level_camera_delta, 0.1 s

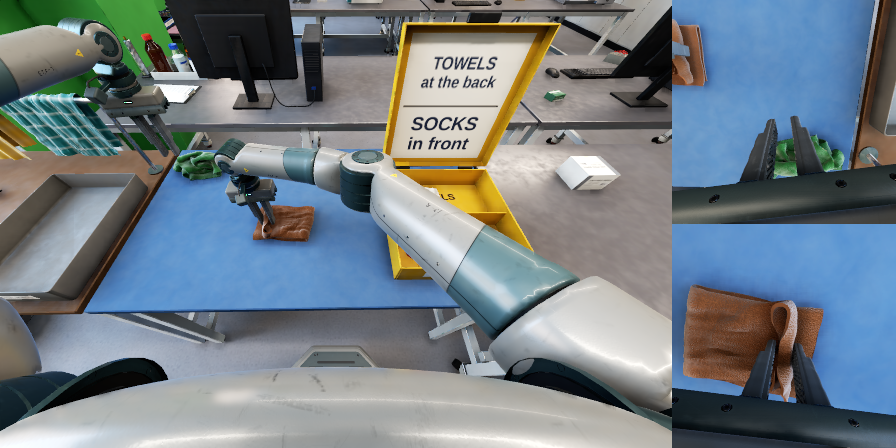R -231 613 451, 7 100 0, -100 7 0, 24. L -491 416 561, 0 100 0, -98 0 -18, 20. Base. Head 0 54. Camera 648, 0 82 58, 100 0 0

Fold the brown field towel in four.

R500500500 L500500500 B500500500
